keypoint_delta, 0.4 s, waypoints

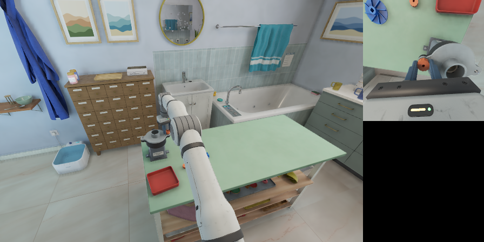R -89 600 784, 0 100 -1, -84 0 -54, 28. Camera 1598, 0 55 83, 100 0 0

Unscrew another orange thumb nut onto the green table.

R500500500460500495536500506
